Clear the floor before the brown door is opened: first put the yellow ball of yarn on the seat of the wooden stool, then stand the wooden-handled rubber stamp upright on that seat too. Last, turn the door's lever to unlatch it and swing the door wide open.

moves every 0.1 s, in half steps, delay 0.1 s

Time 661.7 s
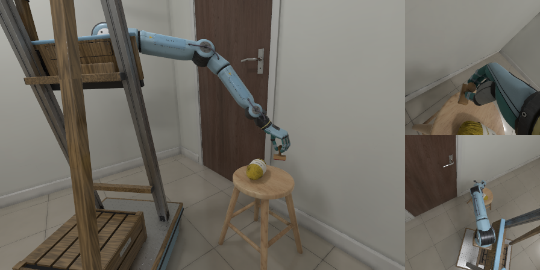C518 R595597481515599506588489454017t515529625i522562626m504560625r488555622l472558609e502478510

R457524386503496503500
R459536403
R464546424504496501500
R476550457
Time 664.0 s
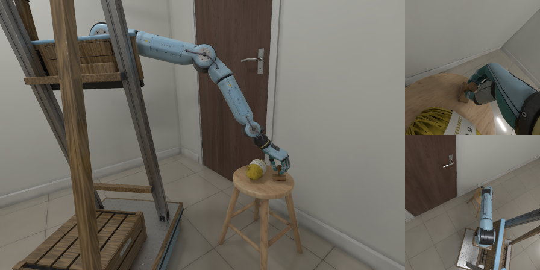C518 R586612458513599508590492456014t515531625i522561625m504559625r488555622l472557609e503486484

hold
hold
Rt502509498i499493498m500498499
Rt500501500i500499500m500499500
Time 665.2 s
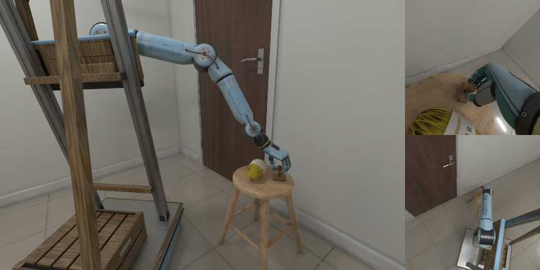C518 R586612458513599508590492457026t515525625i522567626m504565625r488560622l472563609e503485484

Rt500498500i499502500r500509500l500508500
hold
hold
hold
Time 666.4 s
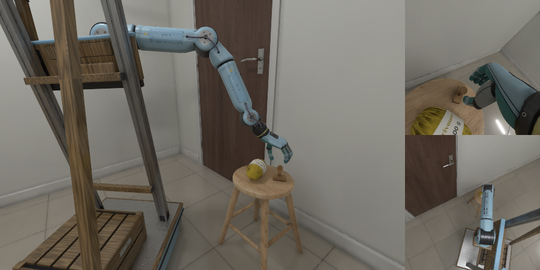C518 R584598458515599508590490458044t515517625i521576626m504576625r488577622l472579609e506469485

R482390570499472479500
R480398584498470477500
R481402590498468475500
R480406594500470475500
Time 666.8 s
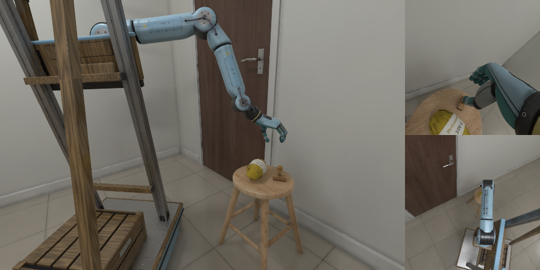C518 R581577471526596511594478474044t515517625i521576626m504576625r488577622l472579609e505450489

R481410596502470476500
R481412596504472478500
R481414598504474478500
R479414598504474478500
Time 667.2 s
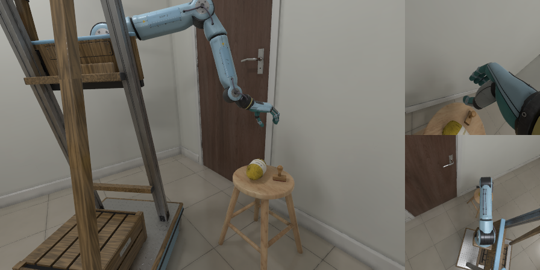C518 R578561488537591517593464491044t515517625i521576626m504576625r488577622l472579609e503438496

R478414600504476478500
R477414595504476478500
R477414597506478479500
R475414597503478480500
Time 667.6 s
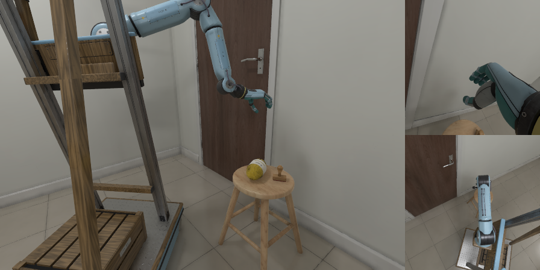C518 R575546506546586524588452503044t515517625i521576626m504576625r488577622l472579609e500428503

R474414599503478480500
R475414597501478480500
R475414597501480480500
R475414597502480478500
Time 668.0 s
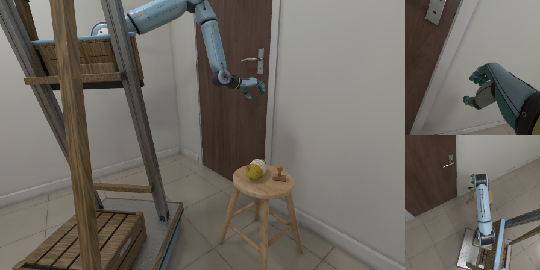C518 R572533521551580531581443512044t515517625i521576626m504576625r488577622l472579609e495419510

R475416597502480478500
R475416597502478476500
R474416599502478476500
R472416598502478476500
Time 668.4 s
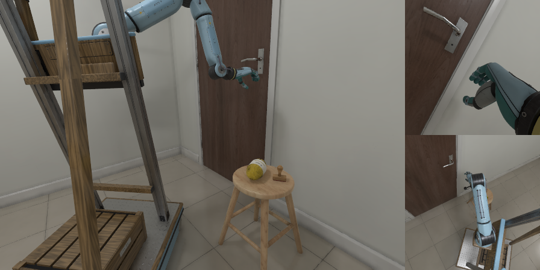C518 R567516541558571539569431522044t515517625i521576626m504576625r488577622l472579609e489411516

R474416599503476474500
R474418599505476474500
R477420597505476472500
R474420601505476474500
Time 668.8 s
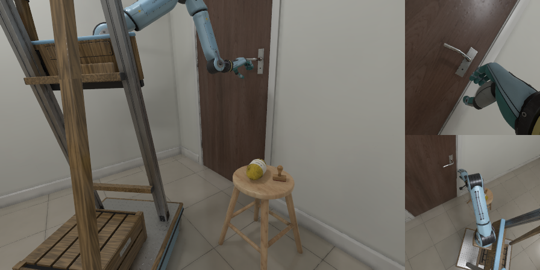C518 R563502559562561549554421530044t515517625i521576626m504576625r488577622l472579609e483405522

R475422597504478476500
R476428591505482483500
R482440576504488486500
R485452558
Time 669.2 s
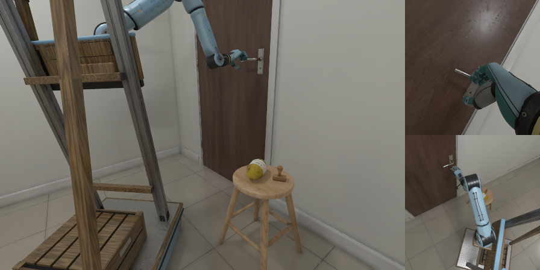C518 R560489576563552558540415534044t515517625i521576626m504576625r488577622l472579609e478401527

R490468539
R493482519
hold
hold
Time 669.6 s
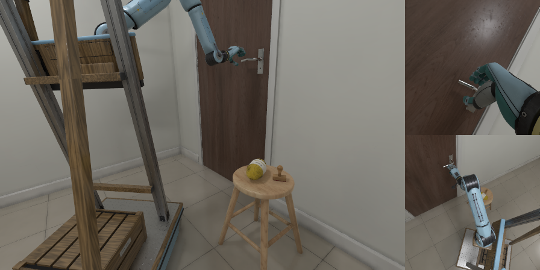C518 R558484582563550559537414534044t515517625i521576626m504576625r488577622l472579609e475398529

hold
hold
hold
R497498497
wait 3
R496496499t503501500i500503500
Rt527515499i501519499m500511502r500504500
Rt548536487i503542491m500528502r499520501l498508499
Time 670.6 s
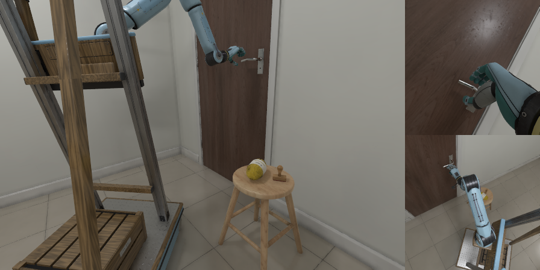C518 R558484582563550559537414534045t518518625i521578626m504577626r488577622l472579609e475398529

Rt548556470i504552480m500560489r497538496l494518495
Rt522565457i504543476m501561478r496552484l490534484
Rt494554460i503522484m501540480r497541481l490535478
Ri501509492m501515488l494523483
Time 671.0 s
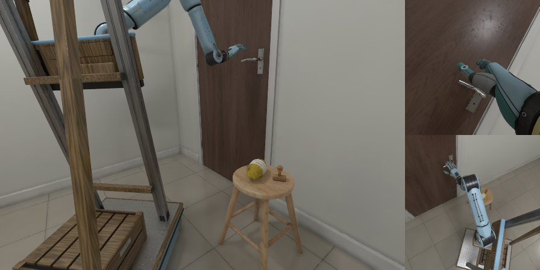C518 R558484582563550559537414534041t573583589i525635605m504642613r484625614l464606600e475398529

Rt493509493i501503497m500507493r499512490l498507494
Rt498501500i499488507m500496502r499503497l500499501
Rt502497503i498463512m500472513r501485508l502491507
Rt503496504i497453507m500448512r503458513l504474511
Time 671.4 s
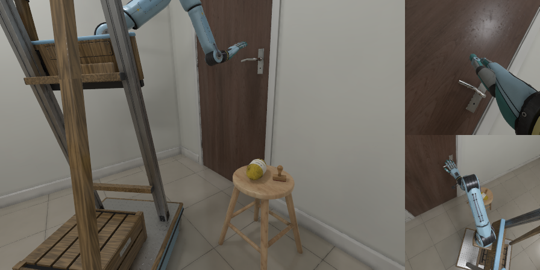C518 R558484582563550559537414534023t560601576i526632606m504647608r483640602l461619590e475398529

Rt504495503i498461497m500448499r503447504l506459505
Ri499476492m500465493r502461495l505462497
Rr501480494
Rm500494498r501493497
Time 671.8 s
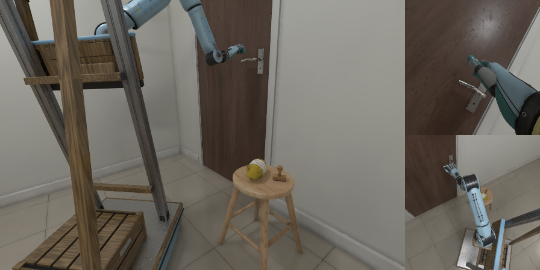C518 R558484582563550559537414534000t563596579i523583606m505588612r486584609l467574595e475398529

Rr500496498l501496497
R503498503
R517498513
R537500526501498498500
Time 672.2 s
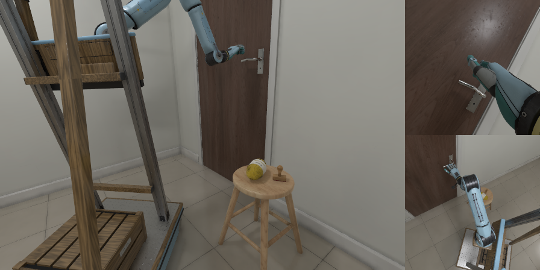C518 R558484583563550559537414534000t564596579i523581605m505584611r486579606l468569591e475398529

R558502540
R572510548
R576520551
R563530543
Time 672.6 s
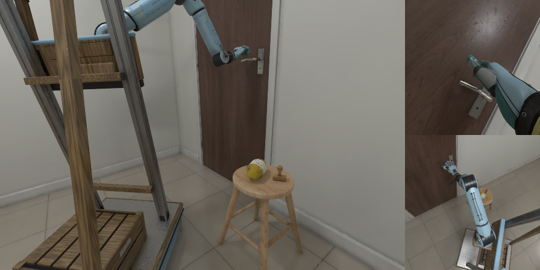C518 R569485590563550560536413534000t564596579i523580605m505584611r486579606l468568591e478403531

R539538527
R515542512i500491496m500490496r501491495l501493496
R501540502i499487493m500486492r501486492l501490493
R498532499499500498500i499487493m500486492r501487492l501490493
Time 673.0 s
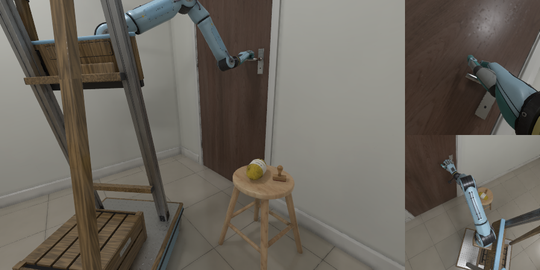C518 R576492595563550560536413534000t564596579i523575602m505578609r487573603l469565589e483413534

R499522496495500497500i500489491m500488491r501488491l500502501
R499512496491500494500i500491491m500489490r500490490
R500508494489500493500i500498498m500498498r500498498l500498498
R500506494490500491500t499501500i500498498m500498498r500498498l500497498
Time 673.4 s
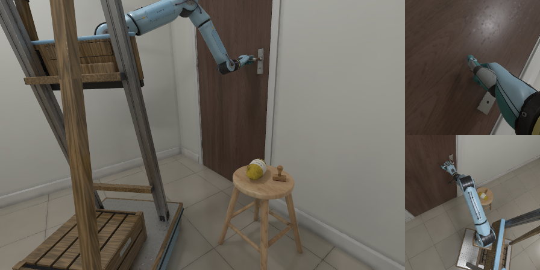C518 R576496594564550558534414537000t564596579i522561591m505562596r488558591l469564588e484417536

R500508494489500493500t497501500i500498498m500498498r500498498
R502512494486500490500t495502500i500498498m500498497r500498498l501498498
R503518490481500487500t495502499i500498497m500497497r500498497
R505522487476500481500t495502499i500498497m500498497
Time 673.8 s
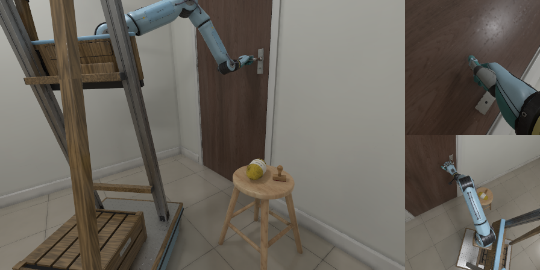C518 R577497593567551554529415544000t561597579i523561591m505561595r488557590l470559584e483417537

R508526484471500478500i500498498r500498498l500498499
R509528480467500475500i500498498r500499499
R512530476463500474500m500499499r500499499
R513528474463500474500
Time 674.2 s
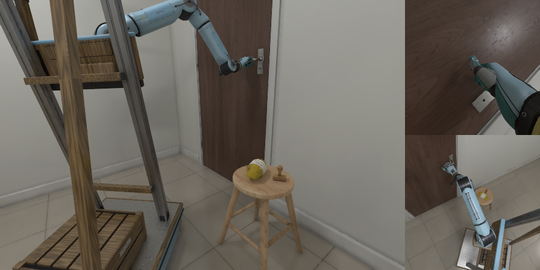C518 R579501591573551545519421558000t557599578i523561588m505559592r488556588l470557583e483419539

R515526473463500474500
R515524473463502474500t502499501i500499499m500499499r500499499
R515522473467502475500t505498501
R513518474473500478500t507497502
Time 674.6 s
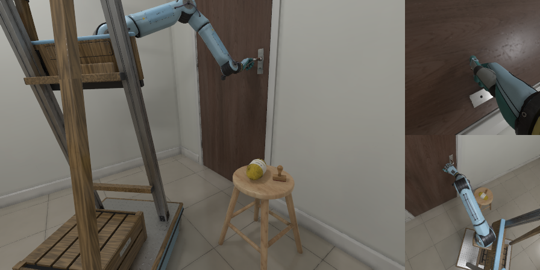C518 R581504587581548534507434575000t558599578i523561588m504559591r487555587l470556583e482421543

R512516476477500484500
R509512482484500490500
hold
hold
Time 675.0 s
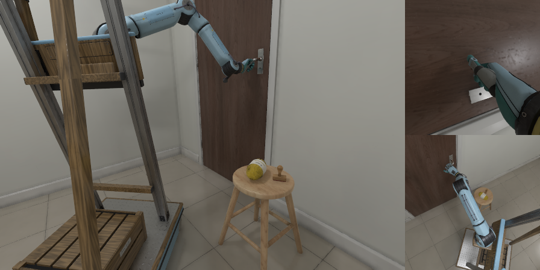C518 R583506585585544529502443582000t565596579i523561588m504559591r487555587l470556583e481423545

hold
R492508483501502498500
R481508477501504498500
R467506469501508498500
R456506464501510498500
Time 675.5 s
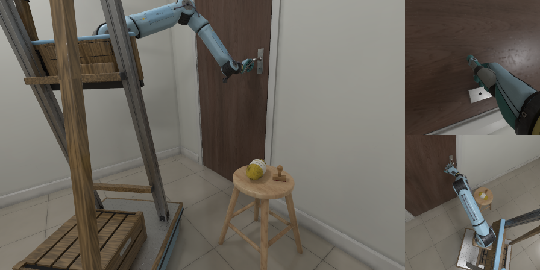C518 R582506584585544528503443582000t565596579i523561588m504559591r487555587l470556583e480422546

R444504463506512502500i500502503m500503505r500503504l500502502
R433502464511512507500i500506512m500513514r499512513l499505506
R429498471520512511500i500513515m500518517r499518515l499508505
R429494479526510513500i500513510m500520513r499515511l499509505
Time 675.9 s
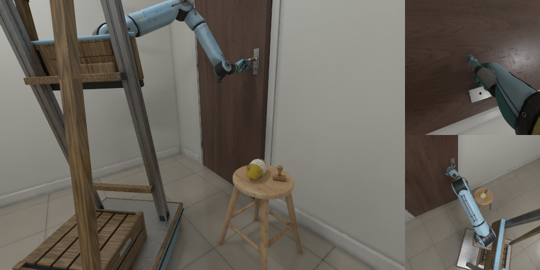C518 R575506579587544523508442581000t565596579i523563590m504561594r487557589l470558584e477417547

R429490486531510514500i500510504m501516507r500512506l499508504
R427488487533512517500t498500501i501511504m501510503r500507504l499506503
R424486489537512518500i501508504m501504501
R424484491537512518500m500499500
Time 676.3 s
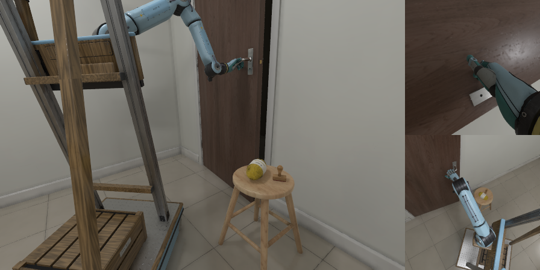C518 R561504577584549525520430569000t565596580i523582604m505585611r486577605l468569592e474411545

R428482492535512515500i501500501l500499500
R434482493533510515500i501498500l500499499
R440482493530510512500i500496500r501500500l500498499
R446484494528508511500i500495499m500499499
